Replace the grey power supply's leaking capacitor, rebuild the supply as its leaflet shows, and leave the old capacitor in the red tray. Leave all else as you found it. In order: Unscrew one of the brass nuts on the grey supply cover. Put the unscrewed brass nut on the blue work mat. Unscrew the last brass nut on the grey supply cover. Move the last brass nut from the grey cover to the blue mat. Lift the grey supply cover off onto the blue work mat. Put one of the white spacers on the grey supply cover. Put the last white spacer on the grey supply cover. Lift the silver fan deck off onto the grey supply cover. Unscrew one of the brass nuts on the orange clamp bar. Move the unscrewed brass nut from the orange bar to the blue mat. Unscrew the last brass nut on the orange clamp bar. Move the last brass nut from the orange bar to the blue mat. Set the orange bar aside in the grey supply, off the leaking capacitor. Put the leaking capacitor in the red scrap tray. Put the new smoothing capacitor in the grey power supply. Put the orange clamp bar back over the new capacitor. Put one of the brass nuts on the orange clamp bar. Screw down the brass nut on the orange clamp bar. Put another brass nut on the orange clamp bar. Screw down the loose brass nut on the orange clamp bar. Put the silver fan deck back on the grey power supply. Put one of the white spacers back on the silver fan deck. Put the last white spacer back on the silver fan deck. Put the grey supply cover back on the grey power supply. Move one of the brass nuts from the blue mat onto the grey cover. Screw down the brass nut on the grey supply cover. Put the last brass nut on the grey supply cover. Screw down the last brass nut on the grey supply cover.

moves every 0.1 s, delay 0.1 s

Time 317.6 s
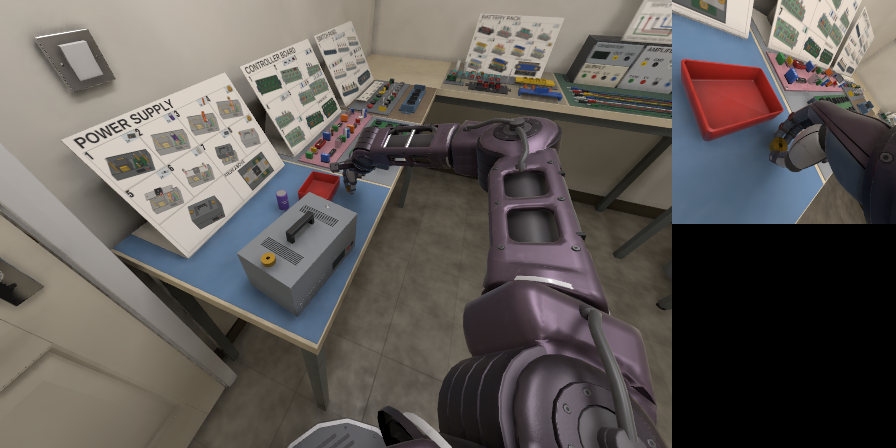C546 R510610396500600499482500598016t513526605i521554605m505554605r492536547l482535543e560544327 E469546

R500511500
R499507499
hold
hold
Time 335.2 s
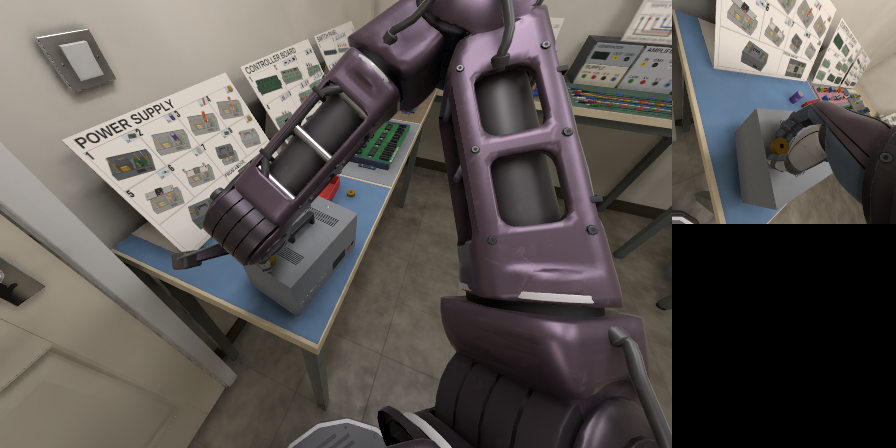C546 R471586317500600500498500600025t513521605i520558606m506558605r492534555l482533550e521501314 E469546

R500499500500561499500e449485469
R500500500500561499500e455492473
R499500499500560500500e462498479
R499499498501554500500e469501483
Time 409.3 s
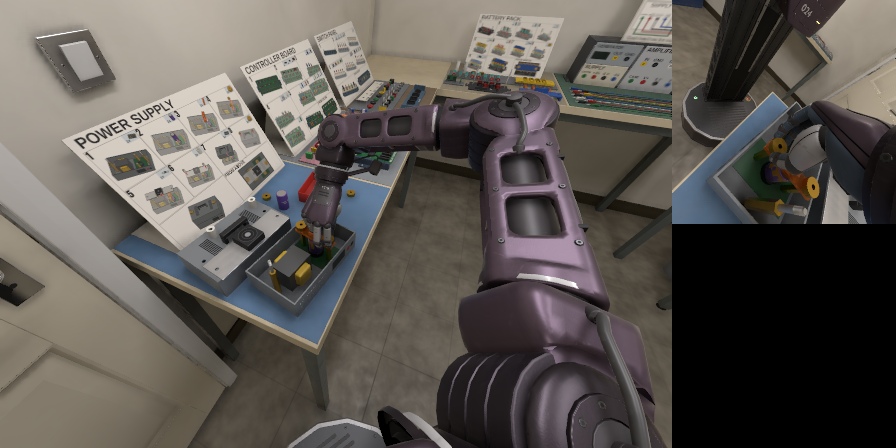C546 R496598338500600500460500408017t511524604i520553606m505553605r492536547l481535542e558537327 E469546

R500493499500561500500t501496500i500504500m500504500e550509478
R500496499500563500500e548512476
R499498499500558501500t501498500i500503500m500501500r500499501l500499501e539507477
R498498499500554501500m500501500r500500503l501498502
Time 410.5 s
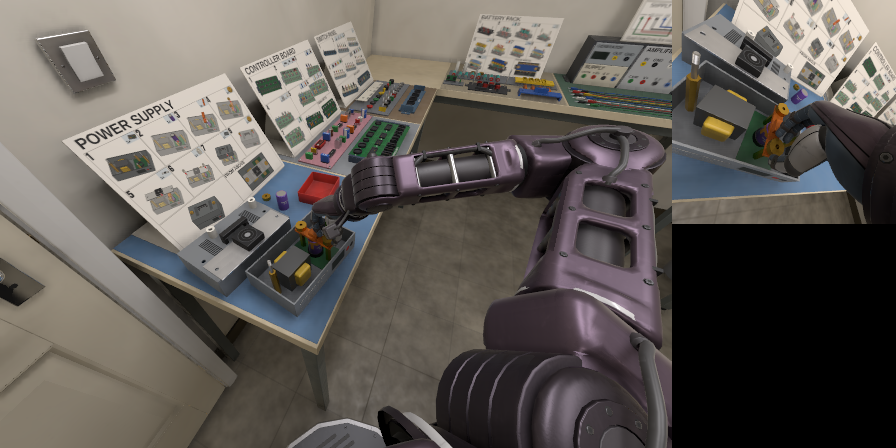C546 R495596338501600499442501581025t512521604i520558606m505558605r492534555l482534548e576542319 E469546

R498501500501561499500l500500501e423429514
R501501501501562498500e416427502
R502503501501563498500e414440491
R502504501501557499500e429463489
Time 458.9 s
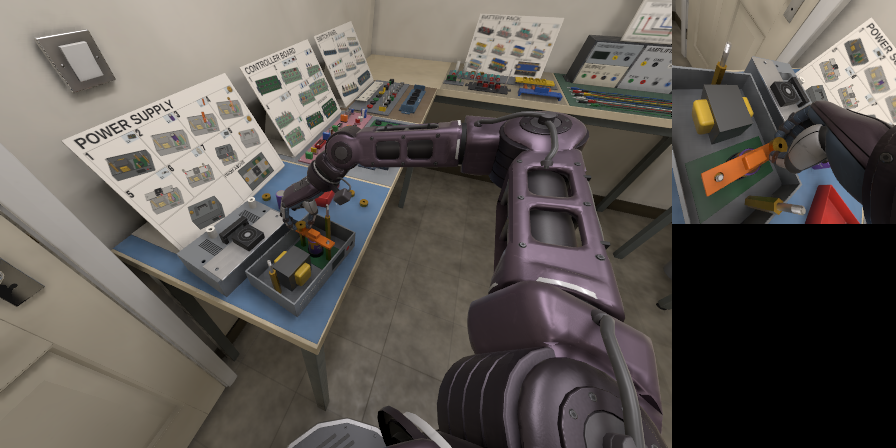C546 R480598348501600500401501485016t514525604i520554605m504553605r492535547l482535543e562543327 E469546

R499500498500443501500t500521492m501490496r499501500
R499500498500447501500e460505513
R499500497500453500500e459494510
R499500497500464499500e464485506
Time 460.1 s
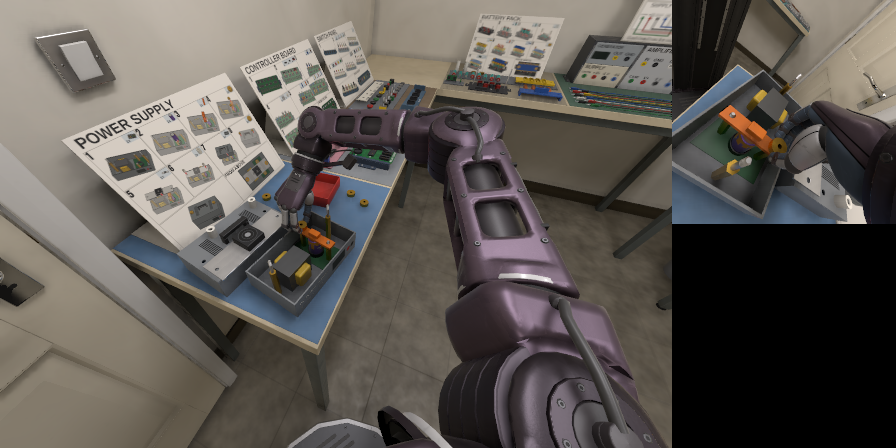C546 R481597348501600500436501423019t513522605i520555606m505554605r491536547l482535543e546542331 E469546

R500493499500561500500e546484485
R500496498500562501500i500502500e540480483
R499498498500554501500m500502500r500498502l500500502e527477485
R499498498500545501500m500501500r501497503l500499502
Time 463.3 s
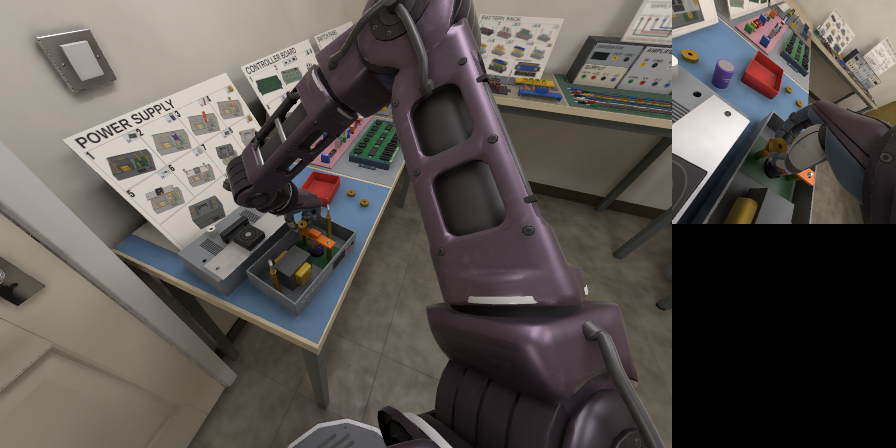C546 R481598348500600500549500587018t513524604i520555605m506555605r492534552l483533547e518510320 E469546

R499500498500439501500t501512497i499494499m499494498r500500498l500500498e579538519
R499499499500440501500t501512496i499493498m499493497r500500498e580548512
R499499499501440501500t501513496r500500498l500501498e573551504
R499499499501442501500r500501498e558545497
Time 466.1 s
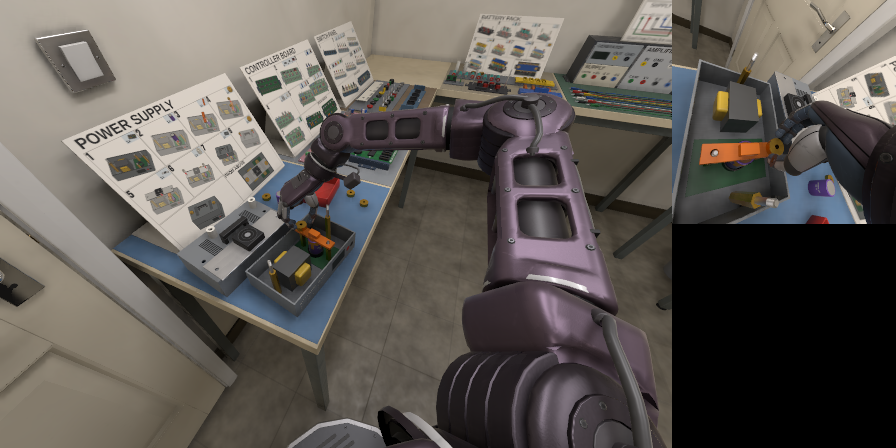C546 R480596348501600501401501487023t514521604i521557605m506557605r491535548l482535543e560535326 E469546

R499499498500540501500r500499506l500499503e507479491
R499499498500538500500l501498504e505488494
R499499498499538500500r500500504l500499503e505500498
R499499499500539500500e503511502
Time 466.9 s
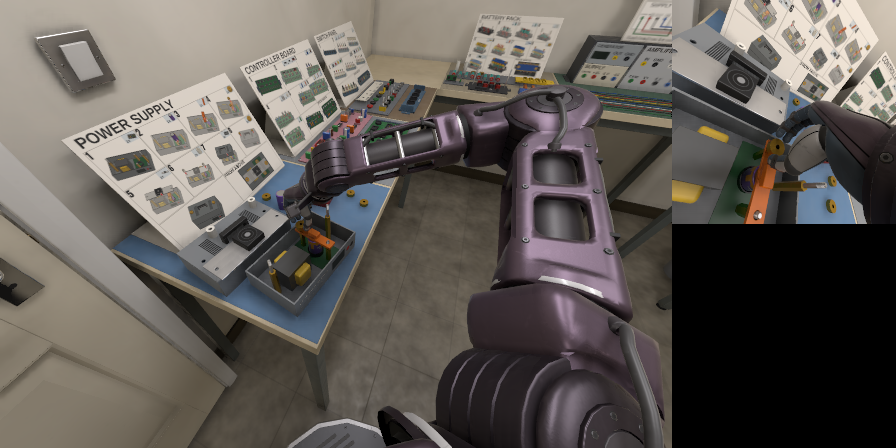C546 R480595348501600499448501586024t513521604i520558605m506558605r491534555l482533550e558535326 E469546

R498499499501565500500e436462506
R499500499501565499500e426451497
R500501499500566499500e420450486
R501503500500566499500e419458478
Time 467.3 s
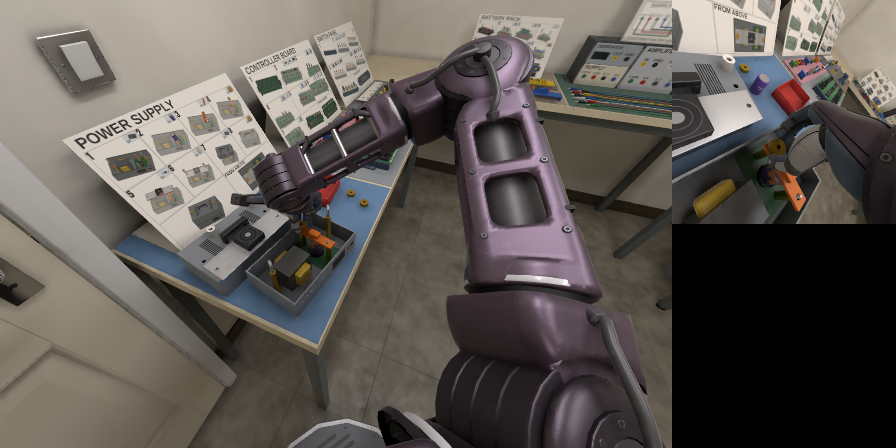C546 R480596348500600499533501594024t513521604i520558605m506558605r491534555l482533550e532519326 E469546

R501504500501563499500e428474477
R499502500501543499500e453489484
R499500499500519500500
R500499500500505500500
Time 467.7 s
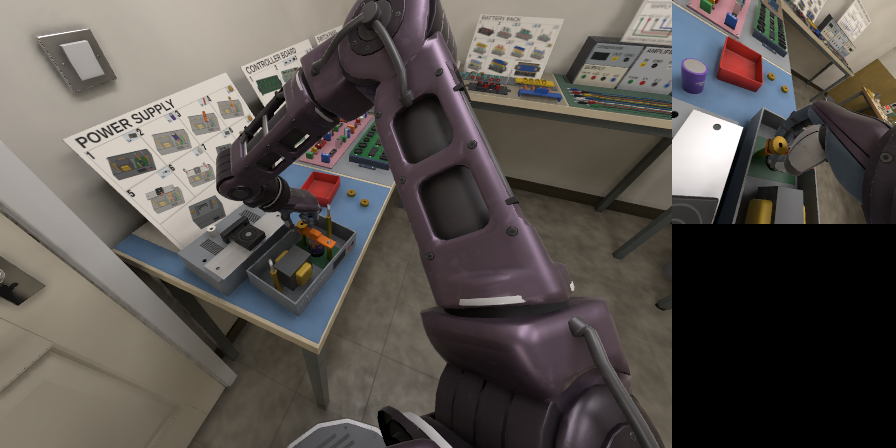C546 R481597348500600500580500559025t513521604i520558605m506558605r491534555l482533550e514512320 E469546

hold
hold
R499499498500499500500t500504500i500496500m500495500
R500499498500498500500
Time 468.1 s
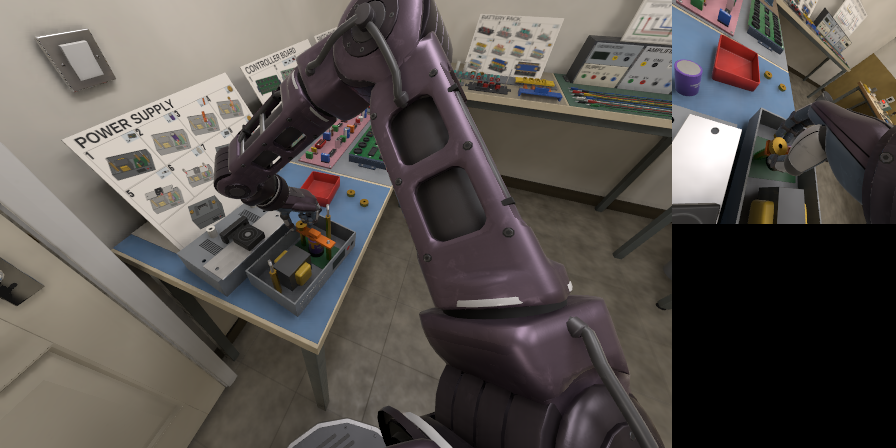C546 R481597348500600500581500559023t513521604i520557605m506557605r491534555l482533550e513512320 E469546

Rt500504500
R500500499500499500500t499500500i500501500m500499500
R499500499500499500500t500506499i500498500m499498499r500500499l501500500
R499500499500496500500t501511497i499495499m499495498r500500497l501500498
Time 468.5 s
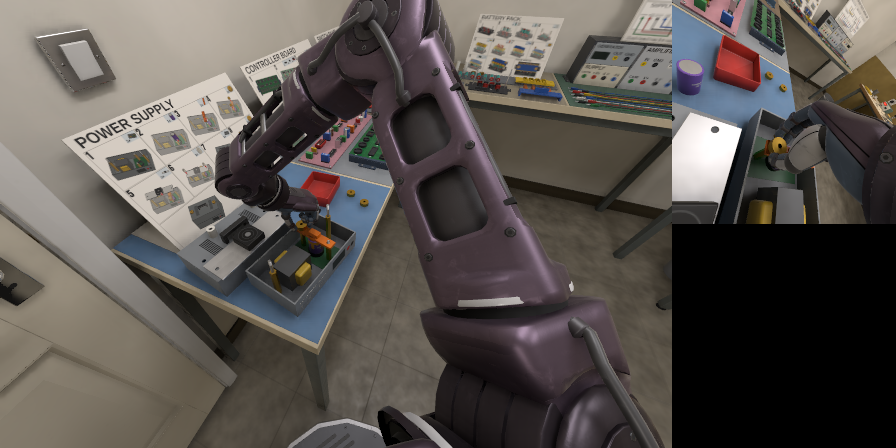C546 R481597348500600500580500560020t512523605i520556605m506555605r491534555l482533550e513512320 E469546

R500499499500486500500t501512497
R500499499501474500500t501509498i499496499
R500499499501460500500t501509498i499495499r500500498l501500498
R500500498500448500500t500510497m500495498r500500498e545501509
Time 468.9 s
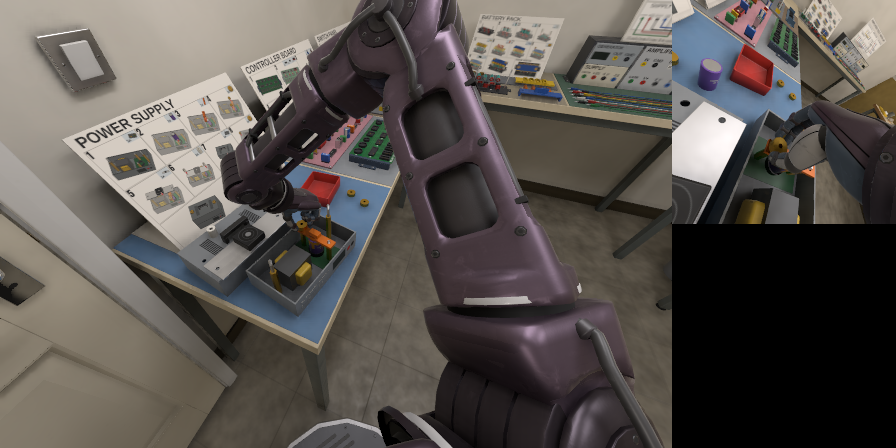C546 R481597348500600500556500583018t513524604i519555605m505554605r492534552l482533547e519510320 E469546

R500500498499441500500t500511497r500500498l500500498e566520517
R499500499499440501500t499512496i500494498m500494498r500500498l500500498e578536518
R499499499500440501500t499512496i499493498m500493498r500500498e580547512
R499499499501441501500t499513496r500500498l500501498e573551504
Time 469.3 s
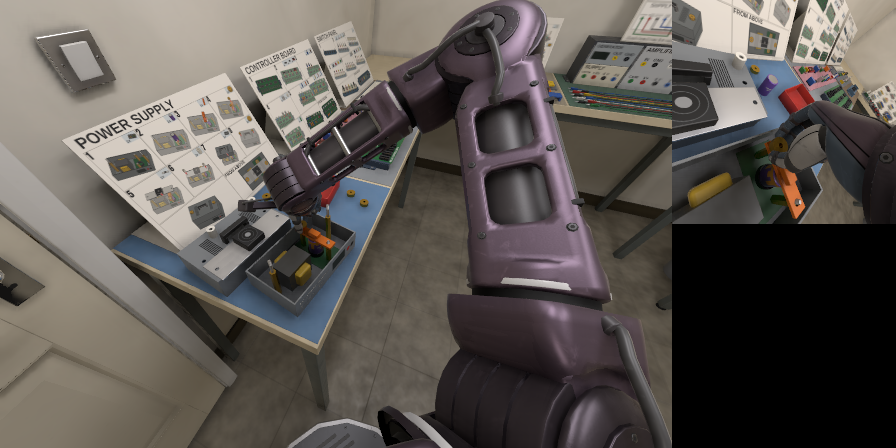C546 R480598348500600499479501598017t513525604i520555605m505555605r492534550l482533545e545521326 E469546

R500499499501442501500r500501498e560545497
R500500499501444500500
R500500499500448500500
R499499499500454500500
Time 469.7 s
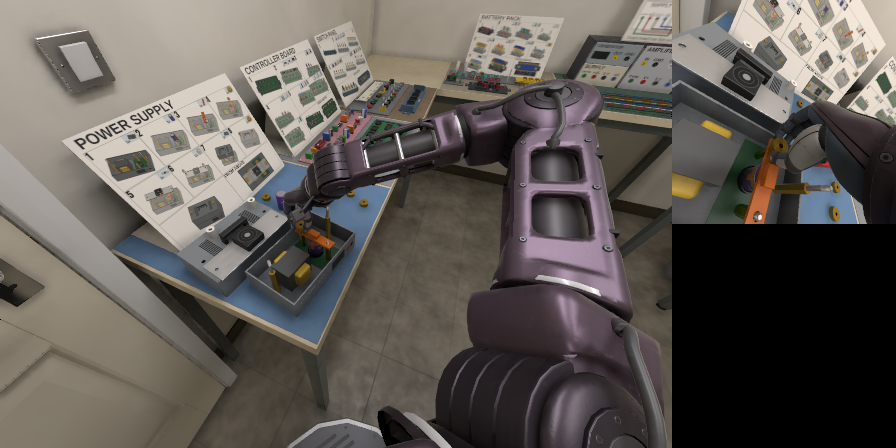C546 R480598348501600499418501557017t513525604i519554605m504555605r492535548l482534544e563533324 E469546

R499499500500457501500e506512500
R499500500501457501500r500501499l500501499
R499500500501455500500
R499499499500453500500
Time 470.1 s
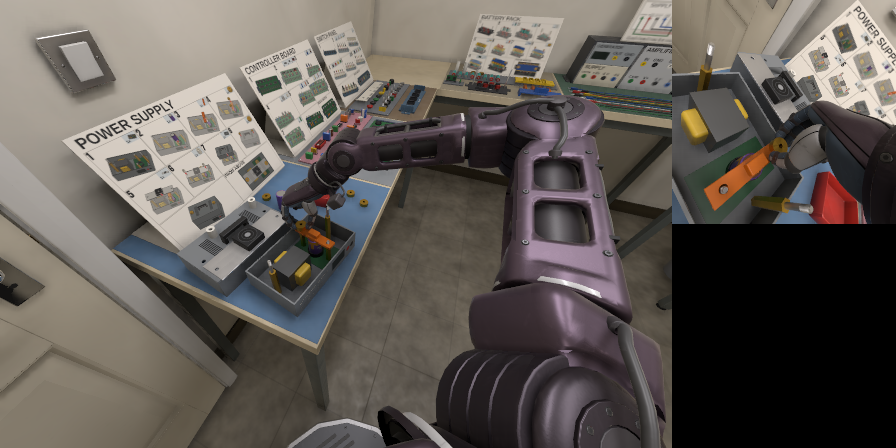C546 R480598348501600500400501502017t514525604i519554605m504554605r492535548l482535543e563539326 E469546

R499500499500447500500
R499500499500442500500e464512514
R499500498500439500500t498513496r500501499
R499500498500445500500e450496512
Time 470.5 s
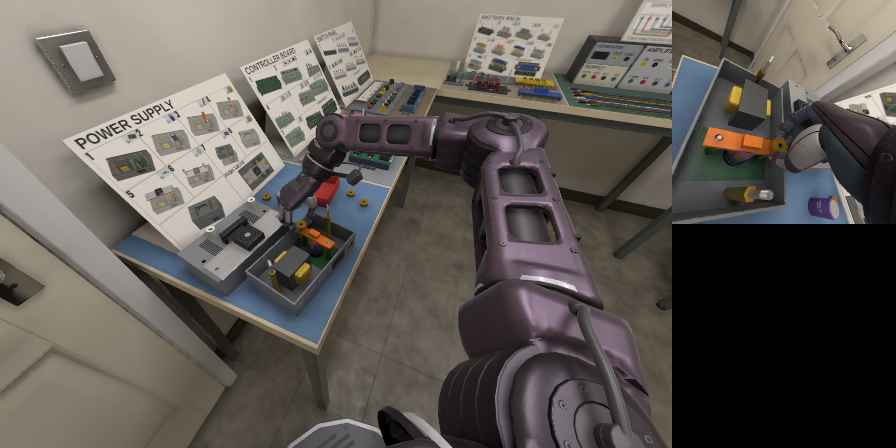C546 R480598348500600501419500441017t514525604i519555605m504554605r492535547l482535543e555544329 E469546

R499499498499465500500
R499499498500486499500
hold
hold
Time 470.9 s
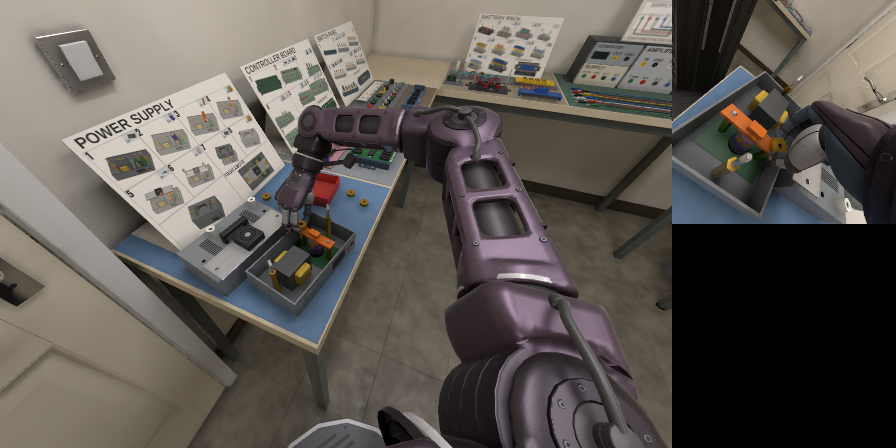C546 R480597348499600500449499414017t513525604i519554605m504553605r492536547l482535543e542543332 E469546

R499499498500502499500t498509498i500496499m501497499
R499498498500508499500t500502500i500499500m500499500
R500495498501527499500t500499500i500502500m500502500e524493495
R500492499501548499500t500497500i499504500m499503500e541487489
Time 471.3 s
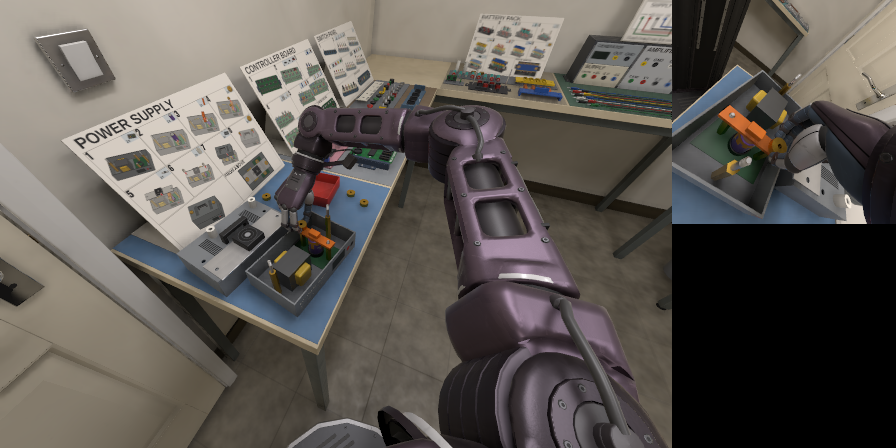C546 R480597348500600500436500423019t513523605i520555605m505554606r492536547l482535543e546542331 E469546

R500493498500561500500e546484485
R500496498500563500500m500502500e540480483
R500498498500554501500m501502500r500499501l500499501e526477485
R499498498500545501500i501500500r500498505l500498505
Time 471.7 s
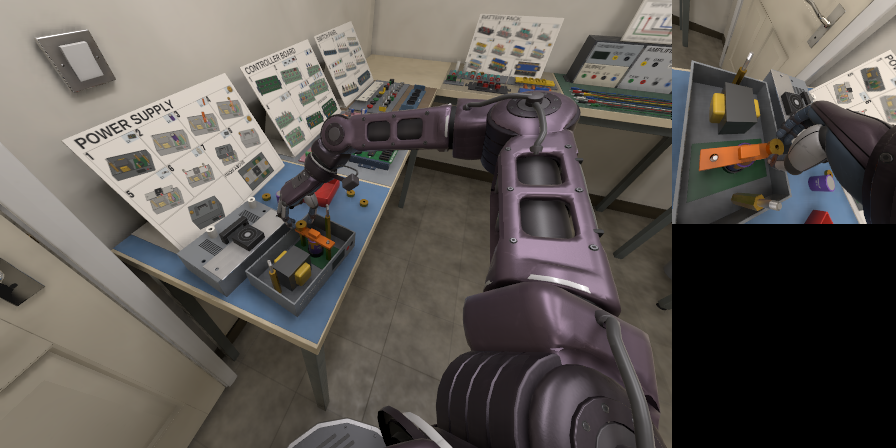C546 R481595348501600500400501492024t513521605i519558605m505557605r492536547l482535543e561534325 E469546

R499499498500539501500r500499504l500499503e507480491
R499500498500537500500r500499506l500499502e505491495
R499500498500537500500l501499502e504503499
R499499500500538500500t499500500r500499504l501499503e503513503
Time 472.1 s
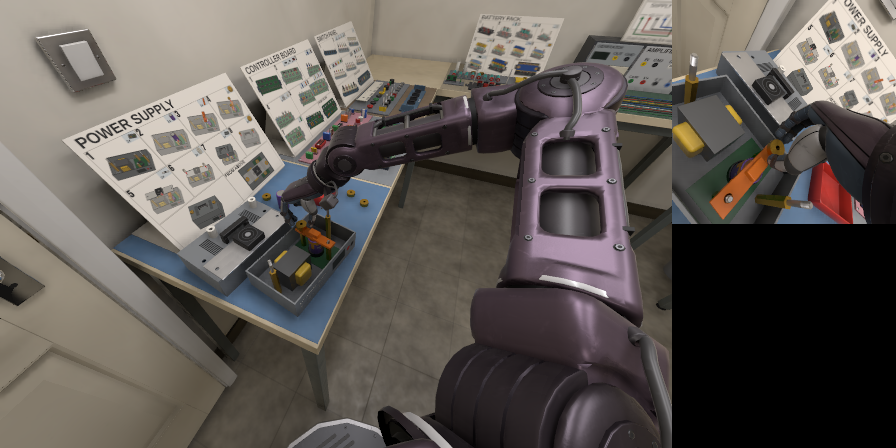C546 R481595348501600500409501542025t513521605i520558605m505558605r492534553l482533546e563529323 E469546

R499499501500542501500e497522507
R499499501500552500500
R499500500501559500500l500500501
R498499499501564500500e449479511
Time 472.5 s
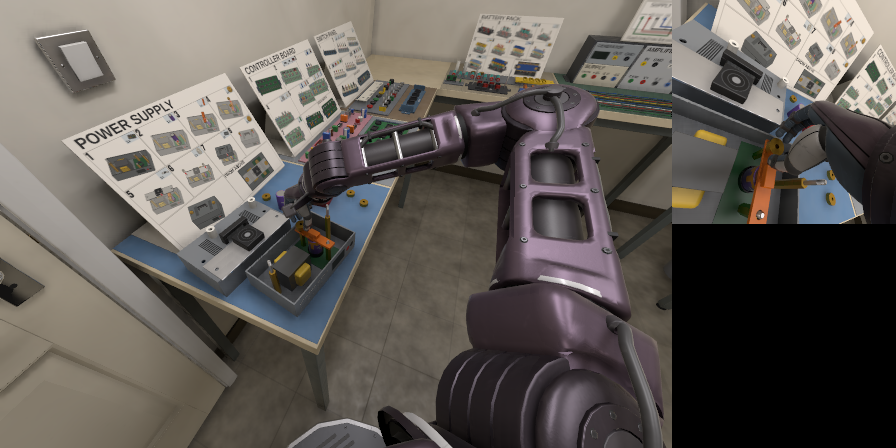C546 R481595348501600499445501584025t512521605i520558605m505558605r492534555l482532549e561534325 E469546

R498500499500565500500l500500501e433460503
R499500499500565499500e423448492
R500501500501565498500e419451483
R501503500501565498500e420463477
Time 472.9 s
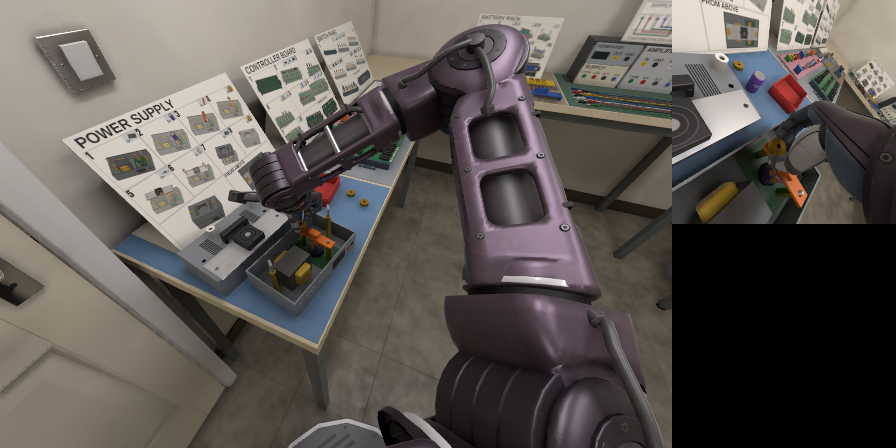C546 R480596348500600499539501592025t512521605i520558605m505558605r492534555l482532550e530517325 E469546

R500504500501558499500e435479479
R499502500501536500500e463492487
hold
hold
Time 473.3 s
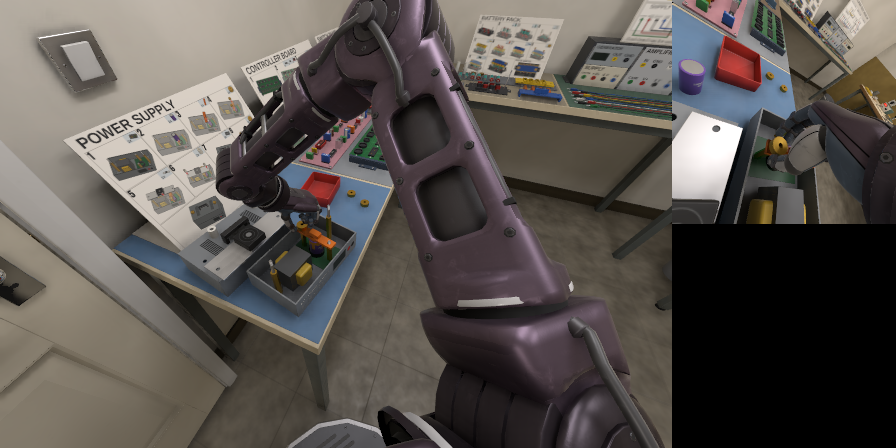C546 R481598348500600500581500559025t512521605i520558605m505558605r492534555l482532550e513512320 E469546

hold
Rt500503500i500498500m500497500
R499499499500499500500t500506500i500495500m500495500
Rm500495500
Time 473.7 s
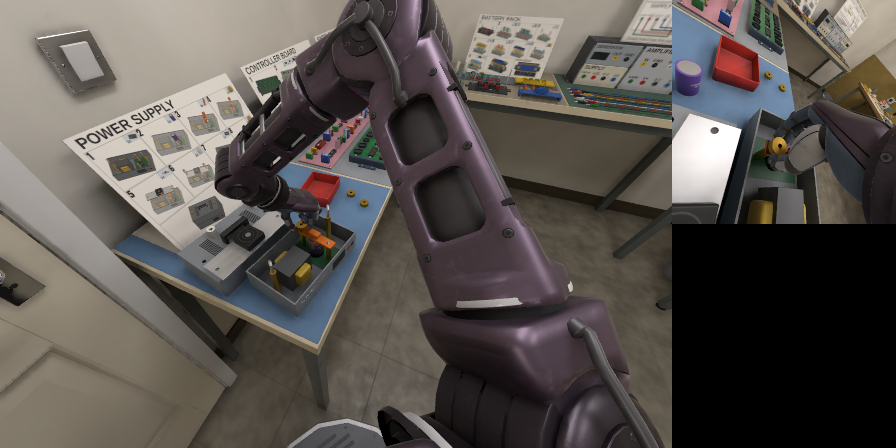C546 R481598348500600500581500559023t512522605i520557605m505557605r492534555l482532550e512512320 E469546

R500499499500498500500t500503500i500495500m500499500
Rt501504499i500498500m500498499
R500500498500496500500t501510497i499497499m500496498r500500499l500501499
R500500498500487500500t501514496i499495498m500493497r500500497l501500498
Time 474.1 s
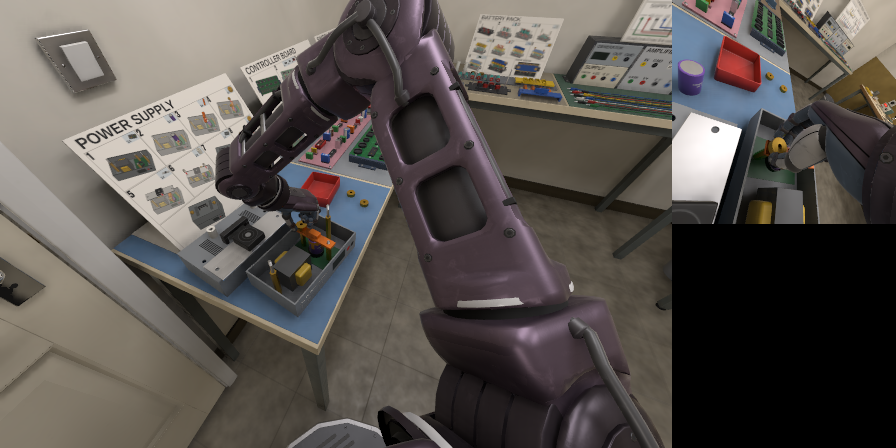C546 R481597348500600500579500562018t513524605i520555606m505555605r492534555l482533550e513512319 E469546

R500500499500474500500t500511497i499495498m500495498
R500499499500459500500l501500498
R500499499500448500500r500500498l500500498e546503509
R499500498500442500500t500511497r500500498l500500498e567522518
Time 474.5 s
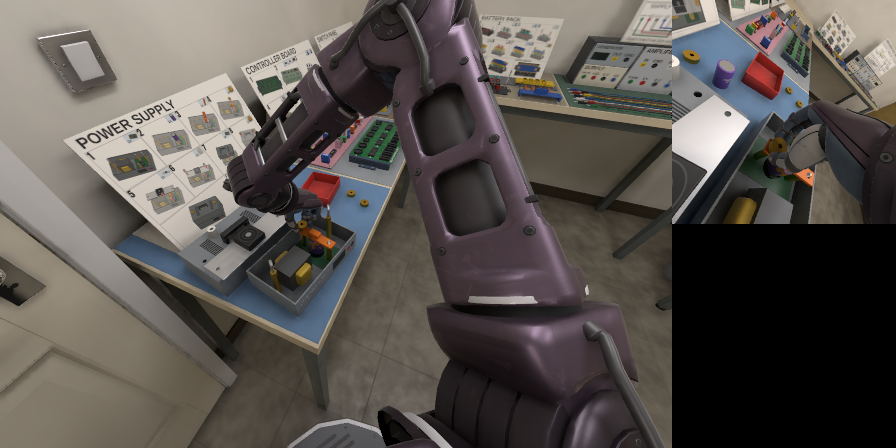C546 R481598348501600499539500592018t513524605i520555605m505555605r492534552l483533547e523510321 E469546

R499500499500440501500t500512496i499494498m500494498r500500498l500500498e579539519
R499499499500440501500t500513496i499493498r500500498l500500498e580548513
R499499499500440501500t501514496m500493498r500500498e574551504
R500499499501442501500r500501498l500501498e559543496
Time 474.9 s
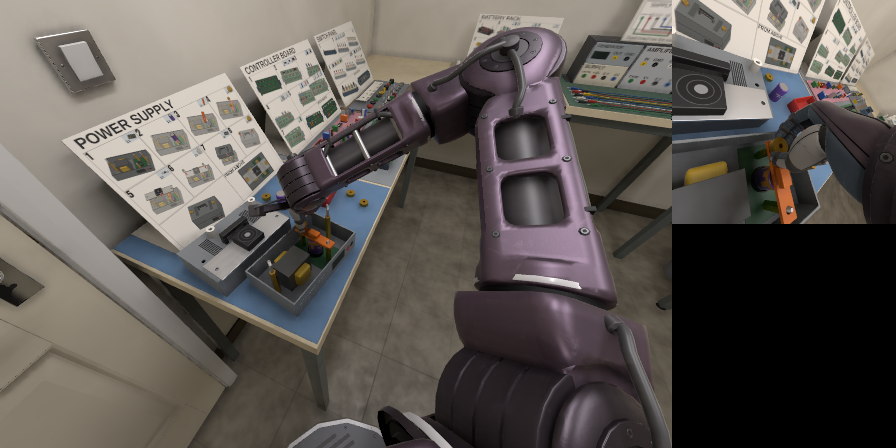C546 R480598348501600499460501592017t512525604i520554605m505555605r492533550l482533545e552527326 E469546

R500500499501444501500
R500500499501448500500m500493497
R499499499500454500500
R499500499500457500500r499501499l500501499e505513501
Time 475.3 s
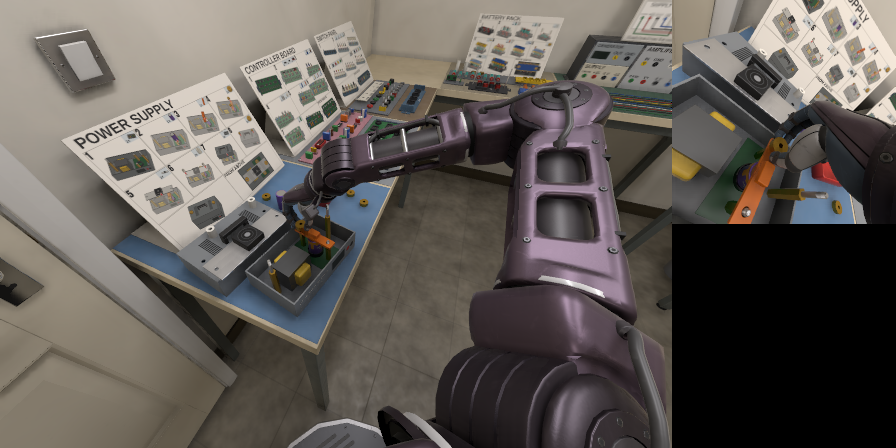C546 R481597348501600499410501543017t512525604i520554605m505555605r492534548l482534544e563533324 E469546

R499500500501457500500
R500500499500456501500
R499499499500453501500
R499499499500447500500e475515512
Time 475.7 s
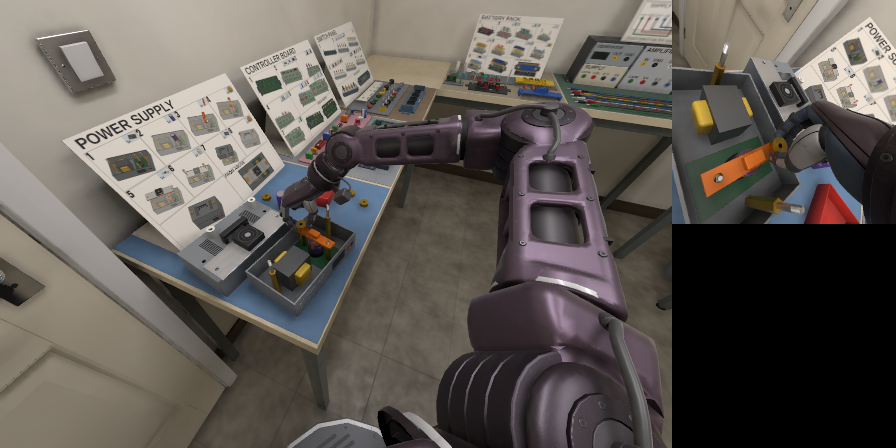C546 R481598348501600500401501486017t513525605i520554605m505554605r491535547l482535543e562541327 E469546

R499500498500442500500
R499500498500440500500e455508514
R499500498500446501500e453497511
R499499498500465501500
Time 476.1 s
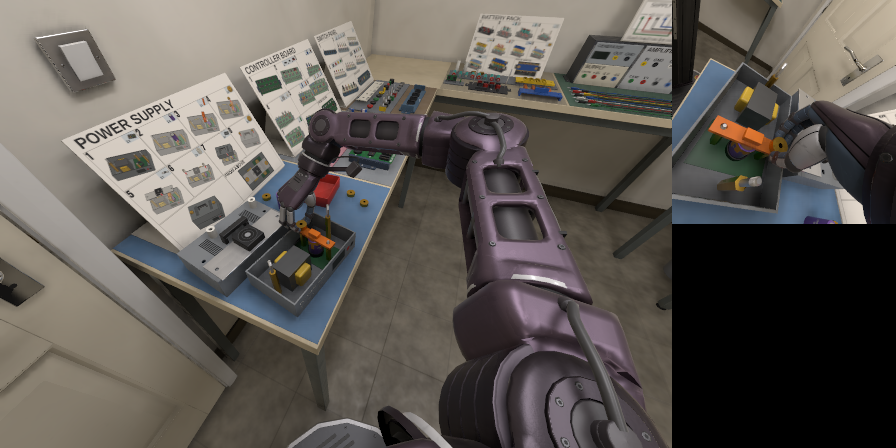C546 R481598348500600500438500421017t513525605i520554605m505554605r491535547l482535543e546544331 E469546

hold
hold
R500500498501500499500
Rt499514495m500495498r500501499
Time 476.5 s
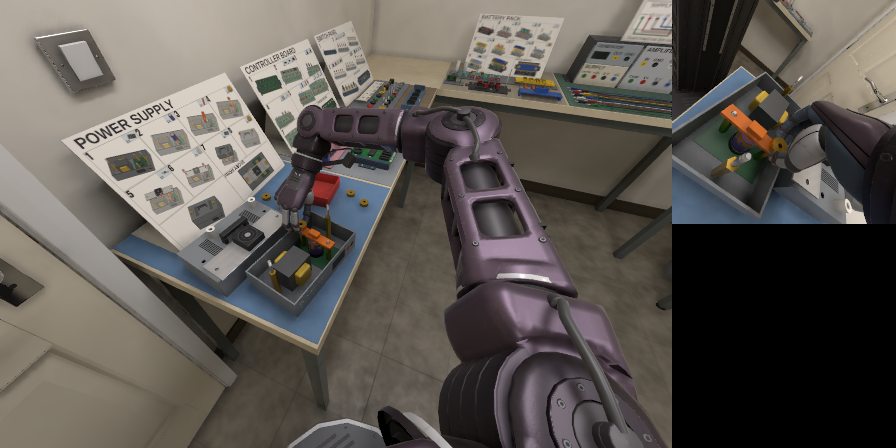C546 R480597348500600500449499414017t513525605i520554605m505554605r491535547l482535543e542543332 E469546

R499499498501501499500t500507498i500497499m500497499r500501500
R500499498500504500500t501500500i500501500m500501500r500499500
R500497499500519500500t501498500i500503500m500502500r500499500e517493496
R500493499500541500500t501497500i500504500m500504500
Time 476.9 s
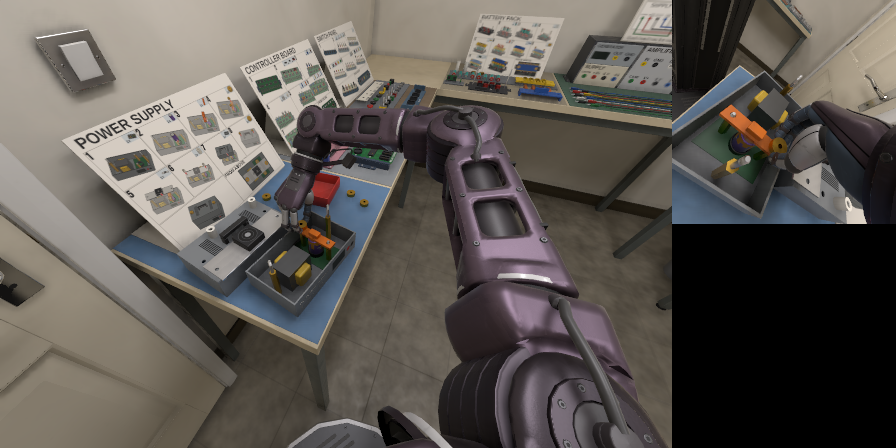C546 R481597348500600500445500416019t513523605i520555605m505555605r492535547l482535543e543543332 E469546

R500492498501557500500
R501494498501563500500i500501500m500501500e544481483
R499497498500558501500t500499500r500500503l500499501e532478484
R498498498500547501500t499499500m500500501r500499503l500499504
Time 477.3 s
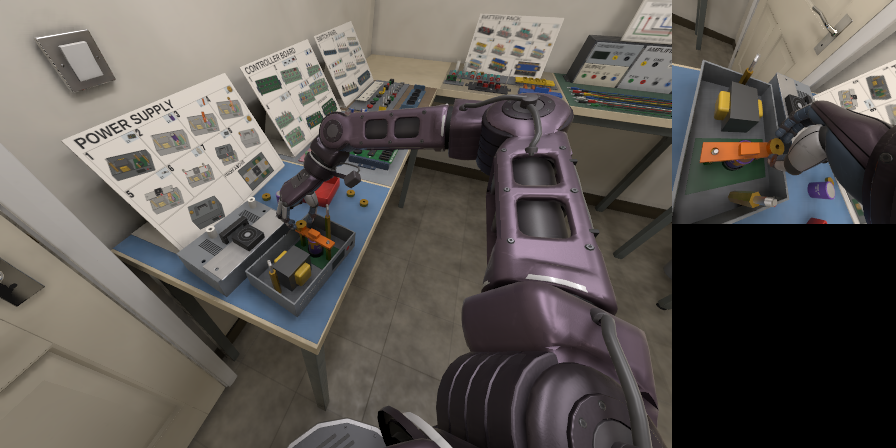C546 R481595348501600501401501485024t514521605i520558605m505557605r492535548l482535543e560535326 E469546

R498499499500539501500t499500500m500501500r500499506e506473490
R499499499500536501500l500499503e498471491
R500500498499536500500l501498503e497481494
R500500498499536500500r500500503l501499502e501498499
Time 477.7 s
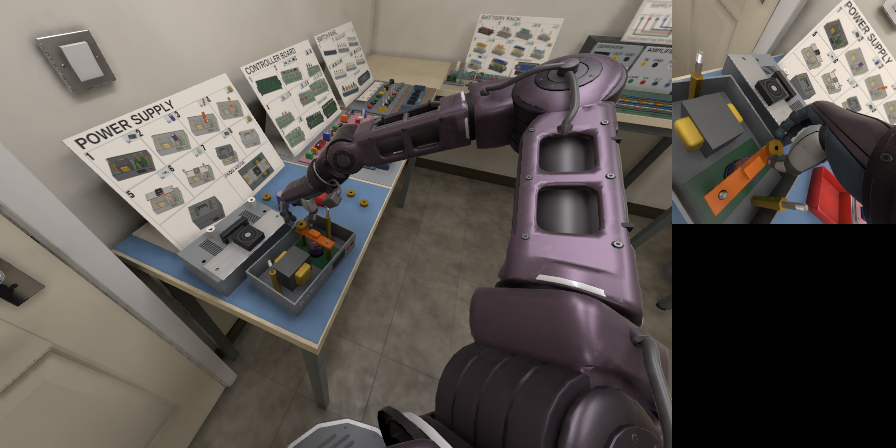C546 R481595348501600500406501535025t513520605i520558605m505558605r492534553l482533547e561525323 E469546

R499500499500536500500r500500502e503513504
R499499501501541500500l500500501e500522508
R499499501501551500500l500500501e488523512
R499499501501560500500
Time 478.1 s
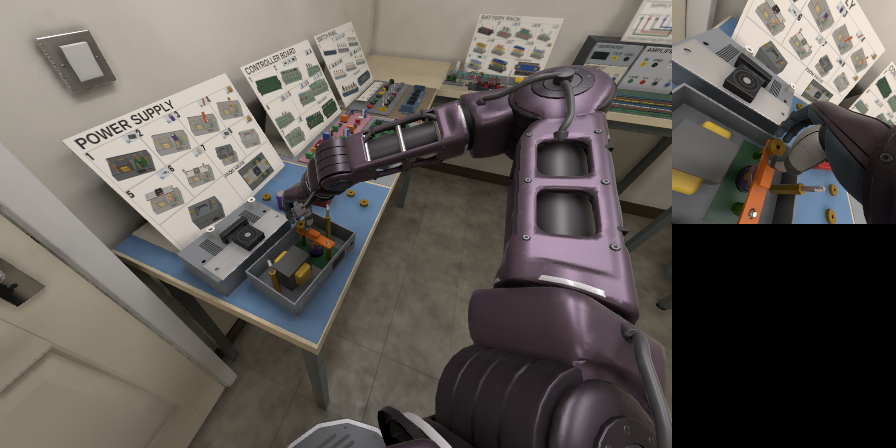C546 R481595348501600499440501580025t513520605i520558605m505558605r492533555l482532549e559531325 E469546

R498499499500565501500e448482510
R497500498500565500500l500501501e431459502
R499500499500565499500e422450491
R500502500500565498500e418454481
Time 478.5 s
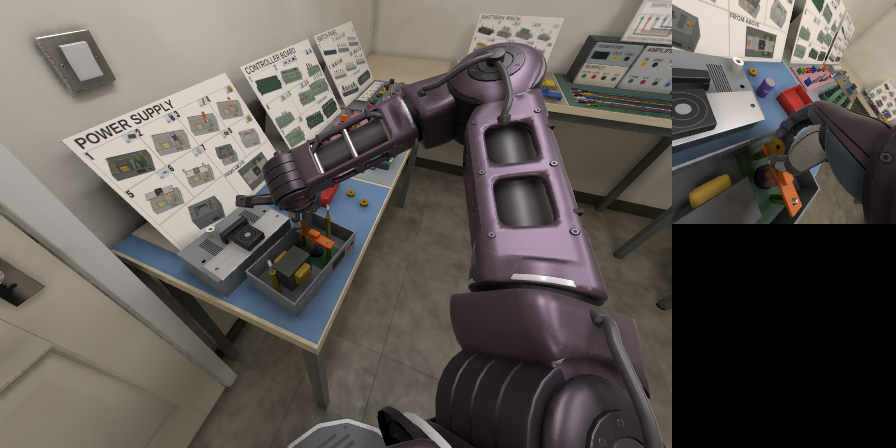C546 R480596348500600499523501597025t513520605i520558605m505558605r492534555l482533550e536521327 E469546

R501504500501565499500e423468477
R500504500501554499500e440483480
R499502500501532500500e466494488
hold
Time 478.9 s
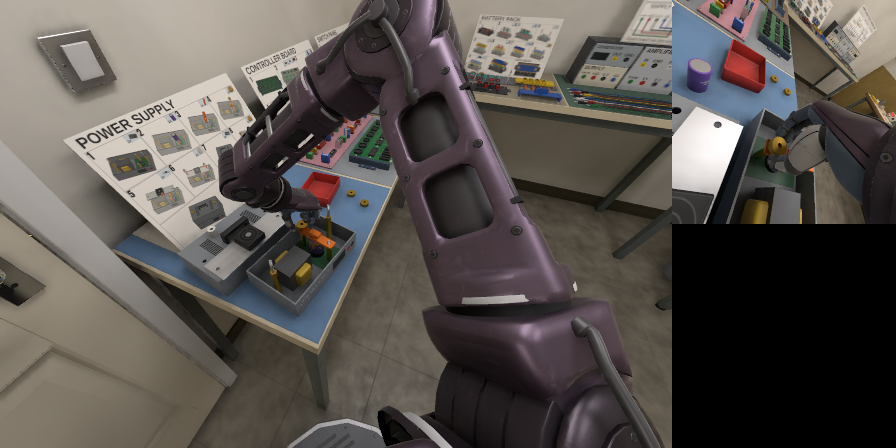C546 R481598348500600500578500562025t513520605i520558605m505558605r492534555l482533550e515512320 E469546

R501499499
hold
Rt500505500i500496500m500496500
Rt500506500
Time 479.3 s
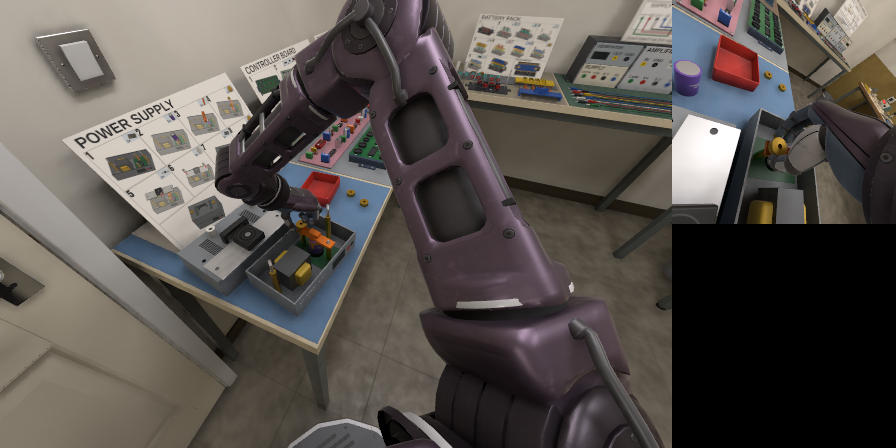C546 R481597348500600500581500559025t513521605i520558605m505558605r492534555l482533550e512512319 E469546

R499499499500499500500i500496500m500496500
R500499499500498500500t500500499i499500500
Rt500506498i499498499
R499499499500499500500t501512497i499495499m500496499r500500498l500500498
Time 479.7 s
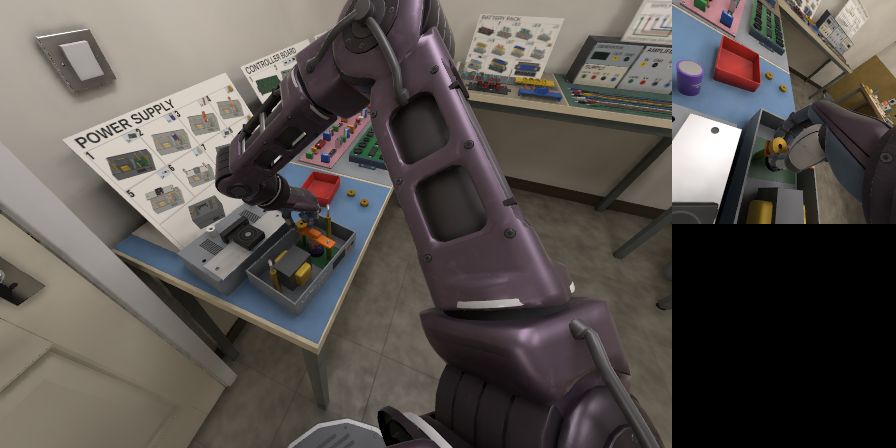C546 R481597348500600500580500560020t513522605i520555605m505555605r492534555l482533550e513511319 E469546

R499499498500497500500t501517495i499493498m500495497l501500498
R500499498500488500500t501515496m500494498r500500497
R500499499500476500500i499493498m499493497l501500498
R500499499501461500500t501514496r500500498
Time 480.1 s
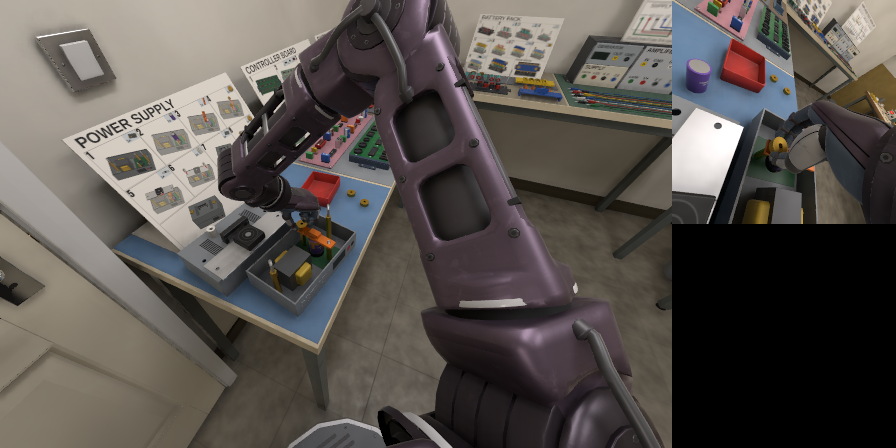C546 R481597348500600500573500568017t513525604i520555605m506555605r492534553l483533548e514511319 E469546

R500499499500448500500m500494498r500500498l500500498e545503510
R500500498500441500500m500495498r500500498l500500498e567521519
R500500499500440501500e579538520
R499499499500440501500r500500498l500500498e580547513
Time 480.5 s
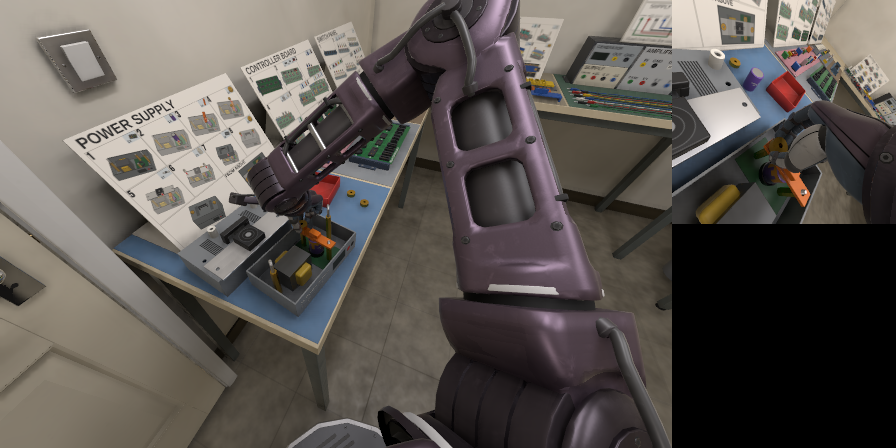C546 R481598348500600499501501600017t513525604i520554605m505554605r492533550l482533546e538517325 E469546

R499499499500440501500e574550504
R500499499501441500500e563545497
R500499499501443500500t500514496r500501499l500501499
R500500499501449500500
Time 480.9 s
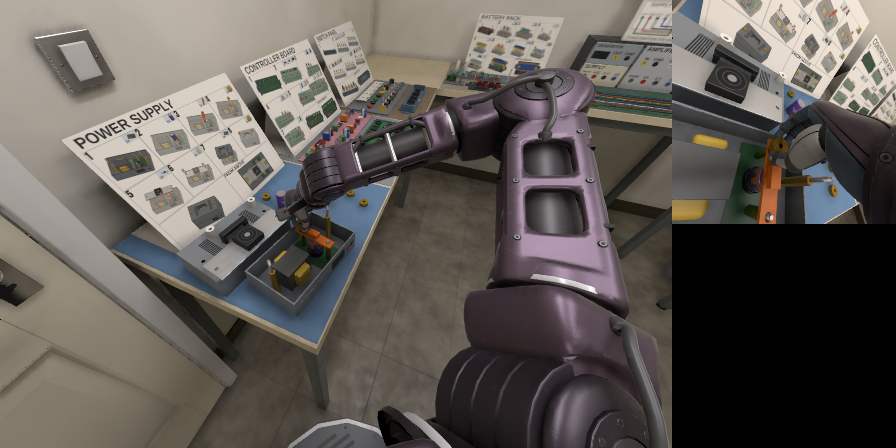C546 R480597348501600499429501571017t513525604i520555605m504555605r492533549l482533544e561533325 E469546

R499499500500453501500
R499499500500457501500
R499500500501457500500t499513496i499493498m501494498r500501499l500501499
R499500500501456500500
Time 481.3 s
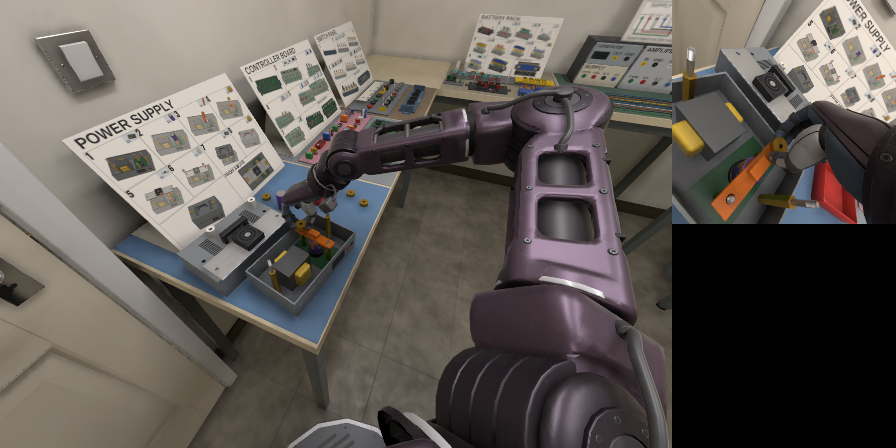C546 R481597348501600500402501518017t513525604i520554605m505554605r492534548l482534544e564536325 E469546

R499500499500454500500
R499499499500448500500
R499500499500442500500r499501499
R499500498500441500500e456511515
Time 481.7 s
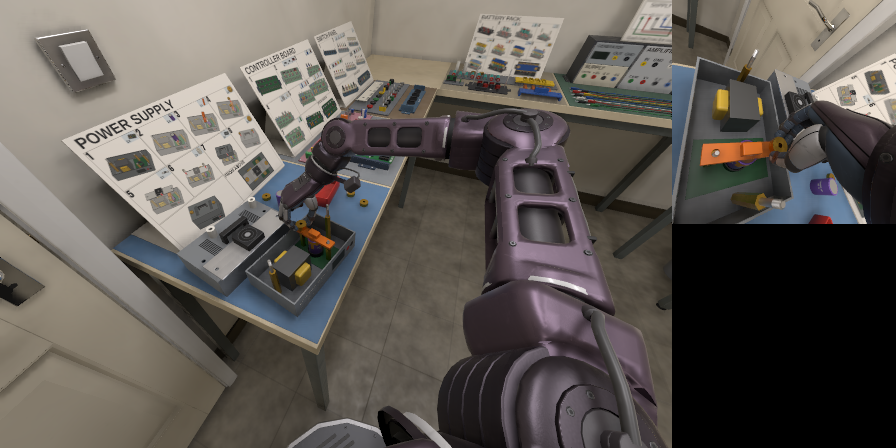C546 R481597348500600501412500452017t513525604i520555605m505555605r492535547l482535543e556543329 E469546

R499500498499444500500e452497511
R499499498499463499500
R499499498500483499500e480492503
hold
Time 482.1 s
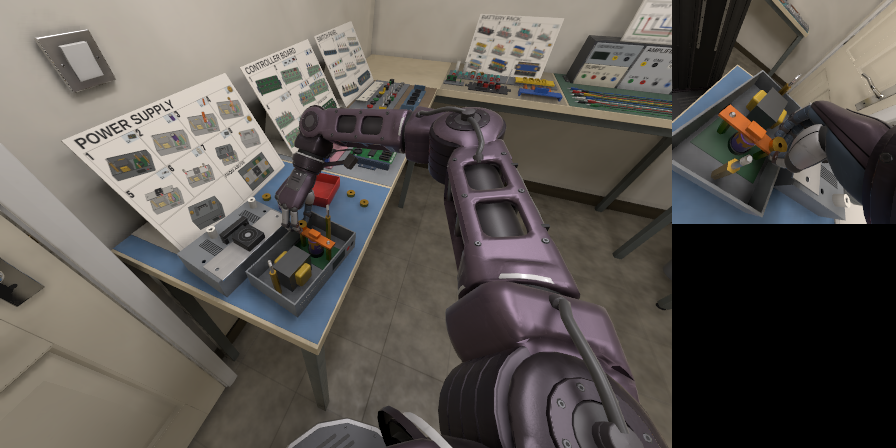C546 R481597348499600499447499415017t513525604i520554605m505554605r491536547l482535543e544543332 E469546

hold
hold
R499499498500499499500
Rt499511497i499494499m500495499
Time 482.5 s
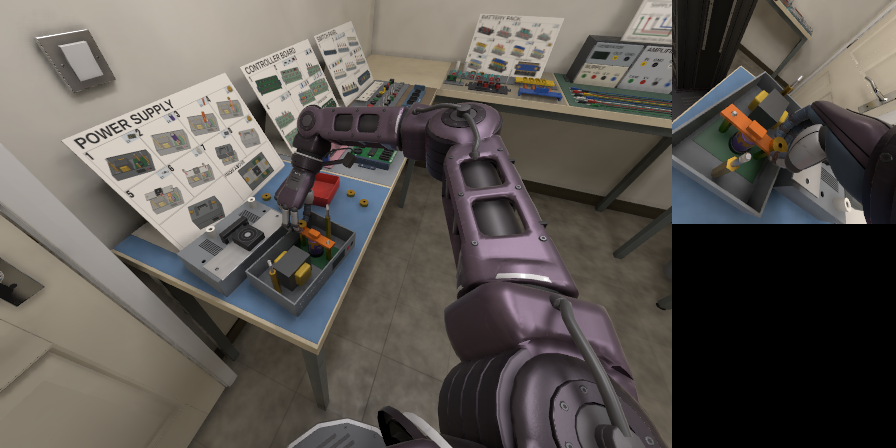C546 R480597348500600500449500414017t513525604i520554605m505554605r491536547l482535543e542542332 E469546

R499499498500501500500t499504499i500498499m500498499
R500499498500507500500t500499500i500501500m500501500
R500496498501526500500t500497500i500503500m500503500
R500492499501547499500i500504500m500504500e541488489
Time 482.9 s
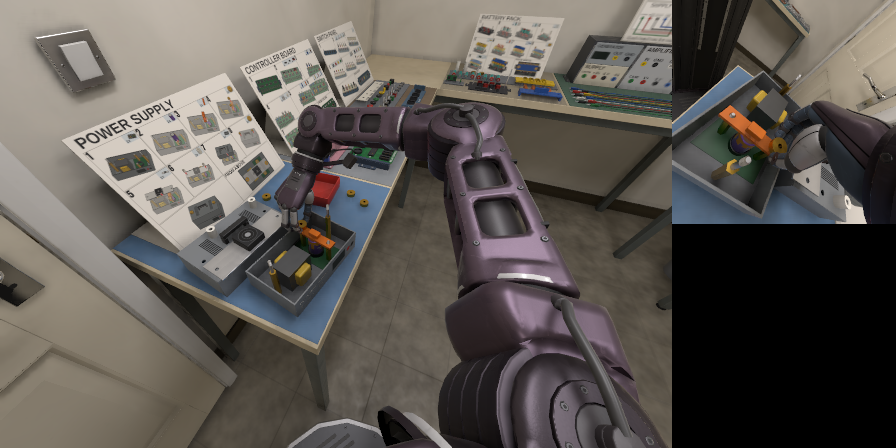C546 R481597348500600500438500422021t513522605i520556605m506555605r491536547l482535543e546541331 E469546

R501492499500560500500e547485485
R500495498500563500500t500499500i500501500m500501500r500500501l500500501e541481483
R499498498500554501500r500500503l501498502e527479485
R498499498500544501500r500499503l501497503
